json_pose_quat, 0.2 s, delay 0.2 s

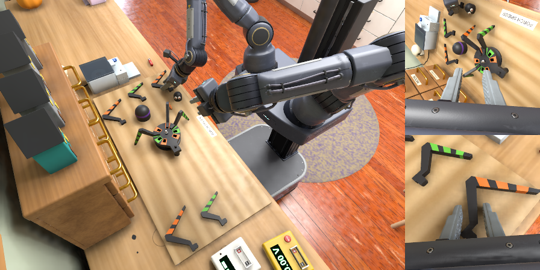R 472 -293 28, 46 -44 -77, -69 -72 0, 30. L 515 66 259, 13 -66 -74, -23 70 -67, 30. Base. Camera 769 497 821, -31 -49 -82, -85 53 0
{"right": {"position": [0.472, -0.293, 0.028], "rotation": [0.127, 0.871, -0.352, 0.318], "gripper": 0.030}, "left": {"position": [0.515, 0.066, 0.259], "rotation": [0.018, -0.133, 0.923, -0.361], "gripper": 0.030}, "base": [0.000, 0.000, 0.000]}

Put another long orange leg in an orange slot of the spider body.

{"right": {"position": [0.473, -0.293, 0.026], "rotation": [0.127, 0.873, -0.352, 0.313], "gripper": 0.000}, "left": {"position": [0.515, 0.067, 0.259]}}
